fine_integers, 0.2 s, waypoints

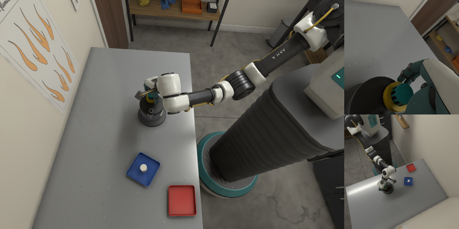R 524 -369 966, 1 1 -100, 5 -100 -1, 55, tips 15 12 124, 24 82 125, 6 82 125, -10 40 66, -21 39 60. Base. Camera 681 40 1605, -27 -40 -88, -90 43 9
52376,-36851,96555,-31329,-744,-144,5487,1452,1184,12421,2365,8158,12530,603,8183,12531,-979,4021,6629,-2088,3915,5979,0,0,0

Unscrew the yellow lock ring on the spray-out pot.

52404,-36768,96581,-31102,4320,114,4485,1452,1680,12421,2365,7666,12530,603,7692,12531,-1000,3981,6607,-2100,3881,5959,0,1,1
